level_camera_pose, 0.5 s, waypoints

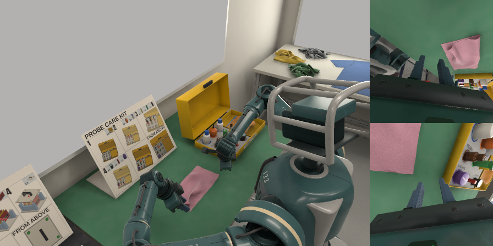R 179 894 1006, 9 84 53, -1 -53 85, 35. L 0 863 742, 52 82 23, -33 -6 94, 30. Base. Camera 1753, 0 56 83, 100 0 0
R545723501509584553499447585035 L500716436552582523467494594030 B500500500

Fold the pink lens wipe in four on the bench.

R537719500507597522536477590041
